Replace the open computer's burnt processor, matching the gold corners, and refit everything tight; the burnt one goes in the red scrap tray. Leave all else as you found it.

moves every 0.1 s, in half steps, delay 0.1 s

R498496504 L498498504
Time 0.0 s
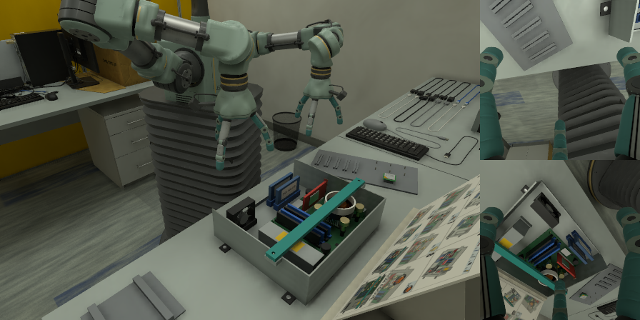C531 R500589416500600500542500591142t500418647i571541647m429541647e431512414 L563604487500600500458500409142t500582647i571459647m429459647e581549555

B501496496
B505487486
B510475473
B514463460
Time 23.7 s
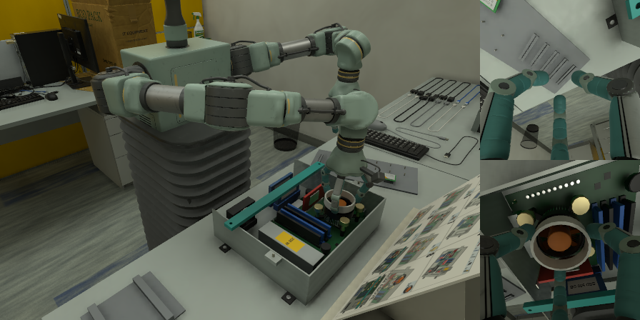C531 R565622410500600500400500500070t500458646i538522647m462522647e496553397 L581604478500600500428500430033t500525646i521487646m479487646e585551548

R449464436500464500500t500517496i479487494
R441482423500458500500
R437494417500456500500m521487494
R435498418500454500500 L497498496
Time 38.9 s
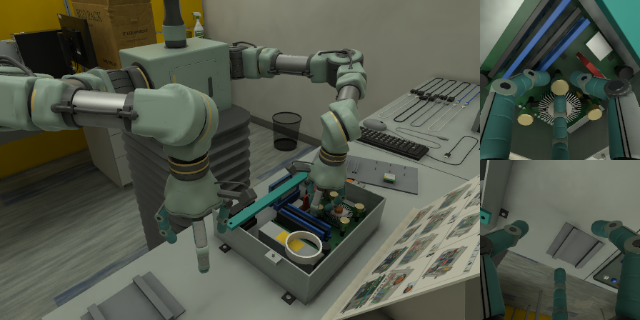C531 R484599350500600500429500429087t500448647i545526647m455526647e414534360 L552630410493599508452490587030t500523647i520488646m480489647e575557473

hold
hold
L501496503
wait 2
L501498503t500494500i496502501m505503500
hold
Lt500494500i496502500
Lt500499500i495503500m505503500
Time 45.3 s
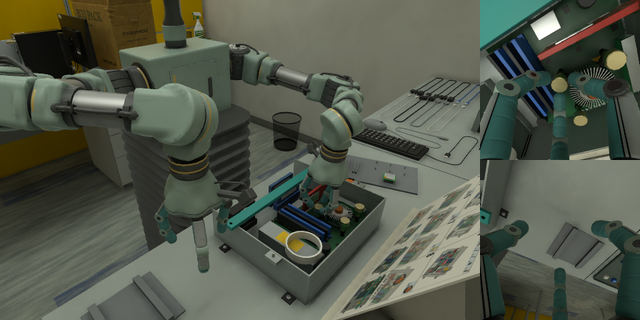C531 R484599350500600500429500429087t500448647i545526647m455526647e414534360 L553628410493599507568500574025t500520646i518489647m483490646e575576474

L499496502489644510500i500500499
L501496503489644510500t500501500
L500496504489644510500
L500498504489644510500
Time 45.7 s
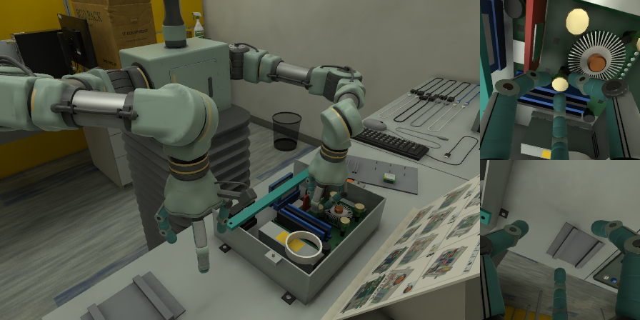C531 R484599350500600500429500429087t500448647i545526647m455526647e414534360 L553627410493599507599508486026t500521647i518489646m482489646e576569474

L500498504489646510500m499500500
L501498503489646510500
L499496502489644510500e496482494
L499496502489644510500
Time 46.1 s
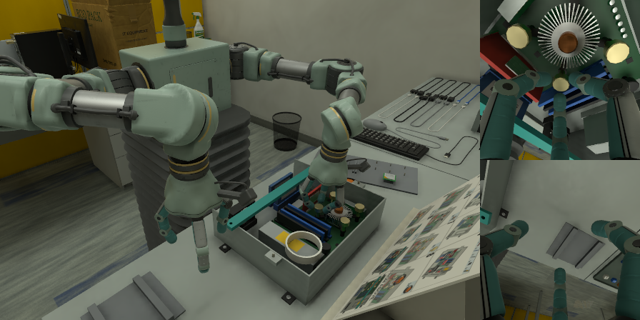C531 R484599350500600500429500429087t500448647i545526647m455526647e414534360 L553627410493599507561510421027t500522647i518489646m482489647e576564474

L498498504489644510500
L500498504489646510500
L500498504489646510500
L501496503489644510500
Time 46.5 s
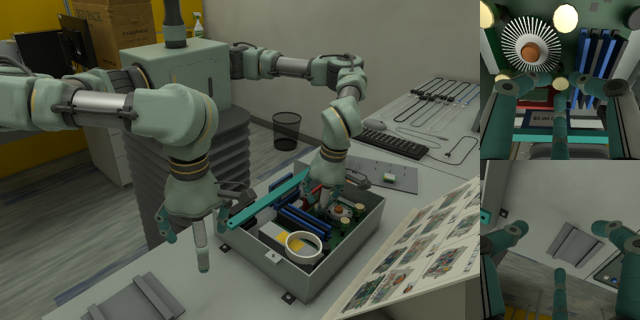C531 R484599350500600500429500429087t500448647i545526647m455526647e414534360 L553627410493599507469504405027t500522647i518489646m481489647e576560474

L499496502489644510500
L499498502489644510500
L499502502489646510500
L499502502489646510500
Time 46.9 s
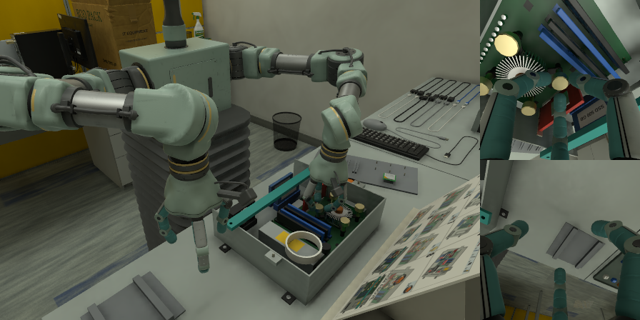C531 R484599350500600500429500429087t500448647i545526647m455526647e414534360 L553627410493599507412497452027t500522647i518489646m481489647e575556474

L500506504490646511500
L500508504491634509500
L500506504492592507500
hold
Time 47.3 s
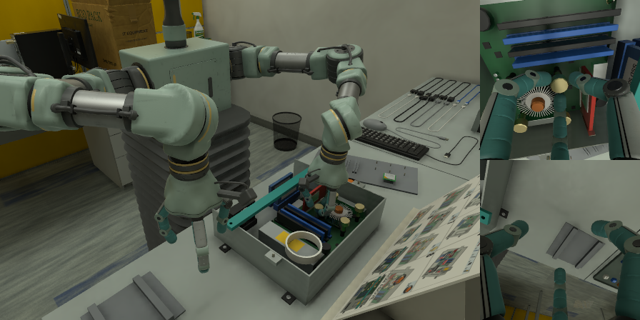C531 R484599350500600500429500429087t500448647i545526647m455526647e414534360 L553629410493599507410490543027t500522647i518489646m481489647e575554473

hold
hold
L499498502500500500500
hold
Lt500495500i496502500m504502500
